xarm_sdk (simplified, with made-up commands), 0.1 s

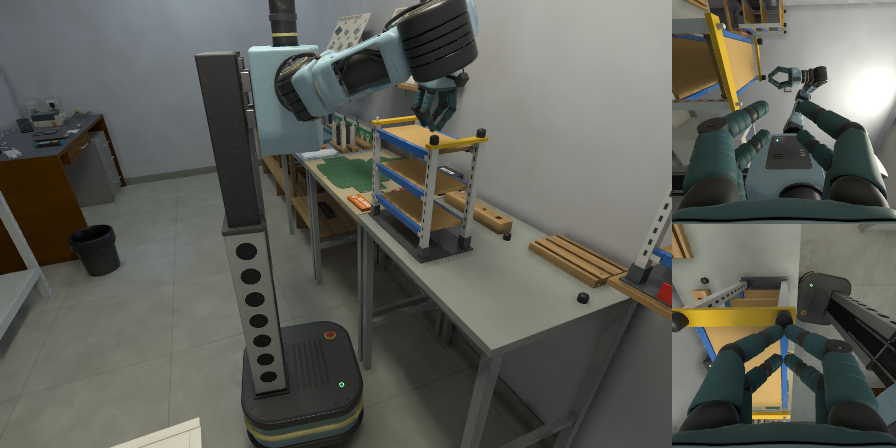R 373 -156 1158, -2 9 -100, -98 -18 0, 0, tips 18 -8 131, 19 8 131, -19 7 130, -19 -9 130. L 331 254 1221, 17 -99 -1, -3 -2 100, 31, tips 19 23 131, 19 -23 131, -19 -23 131, -19 23 130. Base. Camera -7 -956 1350, 15 87 -47, 98 -19 -3
right.set_servo_cartesian([373.0, -156.1, 1158.0, -180.0, 5.5, -79.8])
right.set_gripper_position(0)
right.move_thumb(18.2, -7.6, 130.7)
right.move_index(18.6, 8.2, 130.6)
right.move_middle(-18.6, 7.4, 130.4)
right.move_ring(-18.6, -8.7, 130.1)
left.set_servo_cartesian([330.5, 254.2, 1220.5, 90.7, -1.7, 9.5])
left.set_gripper_position(232)
left.move_thumb(18.6, 23.3, 131.4)
left.move_index(18.6, -23.4, 130.9)
left.move_middle(-18.6, -23.2, 130.9)
left.move_ring(-18.6, 22.8, 130.5)
base.move(0.0, 0.0, 0.0)

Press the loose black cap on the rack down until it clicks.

right.set_servo_cartesian([372.0, -155.8, 1159.4, -180.1, 5.7, -79.8])
right.set_gripper_position(108)
right.move_thumb(18.2, -15.0, 131.3)
right.move_index(18.6, 15.3, 131.2)
right.move_middle(-18.6, 15.2, 131.5)
right.move_ring(-18.6, -15.3, 131.3)
left.set_servo_cartesian([330.1, 254.3, 1220.4, 90.8, -1.7, 9.5])
left.set_gripper_position(231)
left.move_index(18.6, -24.1, 130.8)
left.move_middle(-18.6, -23.3, 130.8)
left.move_ring(-18.6, 23.4, 130.3)
base.move(0.0, 0.1, 0.0)
